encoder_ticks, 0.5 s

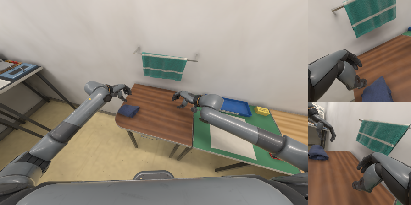R joints 10 68 -39 124 35 -25 45, 528 -156 927, 16 39 -91, 89 35 30, 39, tips 17 19 124, 26 75 125, 6 75 125, -15 75 121. L joints 16 45 -25 111 49 -54 23, 593 167 925, 3 -31 -95, -94 32 -14, 40, tips 17 -19 124, 26 -75 125, 6 -75 125, -15 -75 121. Torso joints 693. Base. Head -2 52. Camera 125 -2 1442, 62 -2 -78, -3 -100 0
2158,2825,1609,3457,2450,1766,2562,39,17,19,124,26,75,125,6,75,125,-15,75,121,2234,2565,1766,3309,2601,1437,2313,40,17,-19,124,26,-75,125,6,-75,125,-15,-75,121,693,0,0,2048,2030,2634

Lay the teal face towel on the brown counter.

2137,2879,1692,3424,2617,1806,2674,39,17,19,124,26,74,125,6,75,125,-15,75,121,2326,2507,1809,3167,2759,1444,2312,40,17,-18,124,26,-76,125,6,-76,125,-15,-75,121,693,0,0,2048,2030,2634
